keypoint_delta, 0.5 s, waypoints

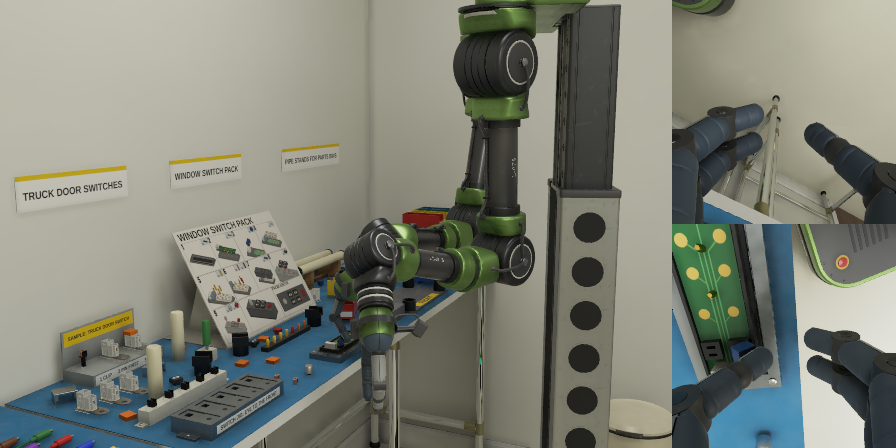R 33 505 1584, 0 100 0, 89 0 -46, 23, tips 0 -17 144, 12 23 147, -12 24 147. L 60 471 1156, -1 100 0, 5 0 -100, 29, tips 0 24 145, 12 -23 146, -12 -23 146. Base. Camera 545, 0 16 99, 100 1 0

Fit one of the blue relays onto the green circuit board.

R489501506492508505560489469t500461503i500500500m500501500 L498500500500501501500501501t500500500i500500500m500500500 B500500500
